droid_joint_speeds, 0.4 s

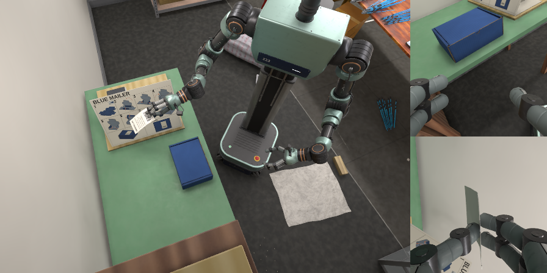R joints -10 27 125 -35 -59 59, 536 -448 1117, 80 -57 -18, 15 -10 98, 0, tips 0 -5 145, 12 8 146, -12 7 147. L joints -11 16 110 69 -75 5, 423 113 945, 26 -81 -53, -96 -16 -23, 67, tips 0 43 146, 12 -41 146, -12 -41 147. Torso joints 810. Base. Camera 927 -8 2038, -39 -17 -90, -43 90 2

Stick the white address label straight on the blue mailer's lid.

[0.00, 0.03, -0.02, 0.02, 0.00, 0.03, 1.00, 0.000, 0.000, 0.000, 0.000, -0.003, -0.003, 0.000, 0.000, 0.000, 0.01, -0.03, 0.00, -0.03, -0.02, 0.01, 0.47, 0.000, 0.000, 0.000, 0.000, 0.000, 0.000, 0.000, 0.000, 0.000, 0.000, -0.027, 0.162, 0.416]
